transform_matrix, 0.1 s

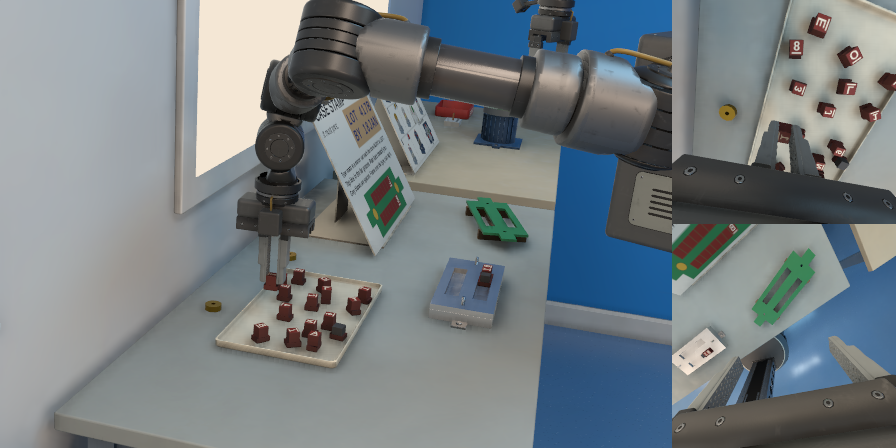R 466 -341 333, 0 0 -100, 0 -100 0, 110. L 576 330 66, 0 0 -100, -90 -44 0, 15. Camera -222 1287 561, 55 -77 -31, -80 -60 7
right matrix: 1.000 -0.001 0.000 0.466 -0.001 -1.000 0.000 -0.341 0.000 0.000 -1.000 0.333; gripper: 0.110
left matrix: 0.437 -0.900 0.004 0.576 -0.900 -0.437 -0.002 0.330 0.004 -0.003 -1.000 0.066; gripper: 0.015

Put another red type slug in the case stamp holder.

right matrix: 1.000 -0.001 0.000 0.466 -0.001 -1.000 0.000 -0.342 0.000 0.000 -1.000 0.332
left matrix: 0.765 -0.644 -0.002 0.547 -0.644 -0.765 0.006 0.290 -0.005 -0.004 -1.000 0.078; gripper: 0.010
